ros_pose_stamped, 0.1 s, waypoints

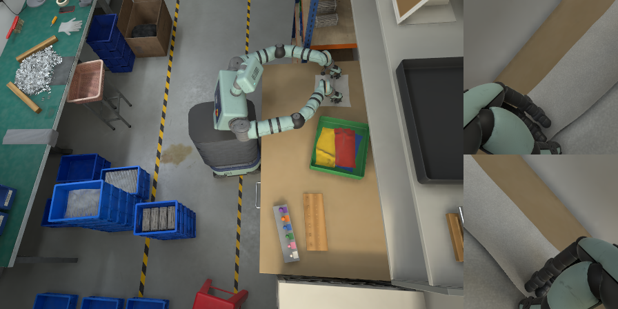R 737 -23 13, 0 1 -100, 99 -16 0, 8, tips 13 24 105, 18 43 106, 3 47 105. L 774 156 13, 0 0 -100, -99 16 0, 11, tips 12 -27 105, 17 -57 105, 3 -43 106. Base. Camera 196 -943 1592, -9 37 -92, 99 -8 -13
right_pose: {position: {x: 0.7375, y: -0.0233, z: 0.0133}, orientation: {x: -0.763, y: -0.646, z: -0.001, w: 0.003}}
right_gripper: {position: 0.0080}
right_thumb: {thumb_x: 0.0126, thumb_y: 0.0239, thumb_z: 0.1054}
right_index: {index_x: 0.0179, index_y: 0.0425, index_z: 0.1055}
right_middle: {middle_x: 0.0034, middle_y: 0.0465, middle_z: 0.1050}
left_pose: {position: {x: 0.7738, y: 0.1564, z: 0.0131}, orientation: {x: 0.648, y: -0.762, z: 0.001, w: 0.001}}
left_gripper: {position: 0.0108}
left_thumb: {thumb_x: 0.0123, thumb_y: -0.0267, thumb_z: 0.1045}
left_index: {index_x: 0.0174, index_y: -0.0567, index_z: 0.1051}
left_middle: {middle_x: 0.0033, middle_y: -0.0434, middle_z: 0.1055}
base: {forward: 0.0000, left: 0.0000, turn_left: 0.000}

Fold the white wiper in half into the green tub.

right_pose: {position: {x: 0.7388, y: -0.0239, z: 0.0082}, orientation: {x: -0.763, y: -0.646, z: 0.000, w: 0.002}}
right_gripper: {position: 0.0000}
right_thumb: {thumb_x: 0.0127, thumb_y: 0.0268, thumb_z: 0.1042}
right_index: {index_x: 0.0178, index_y: 0.0381, index_z: 0.1038}
right_middle: {middle_x: 0.0034, middle_y: 0.0437, middle_z: 0.1049}
left_pose: {position: {x: 0.7738, y: 0.1574, z: 0.0088}, orientation: {x: 0.648, y: -0.762, z: 0.001, w: -0.002}}
left_gripper: {position: 0.0092}
left_thumb: {thumb_x: 0.0124, thumb_y: -0.0283, thumb_z: 0.1048}
left_index: {index_x: 0.0174, index_y: -0.0568, index_z: 0.1050}
left_middle: {middle_x: 0.0034, middle_y: -0.0422, middle_z: 0.1055}
base: {forward: 0.0000, left: 0.0000, turn_left: 0.001}
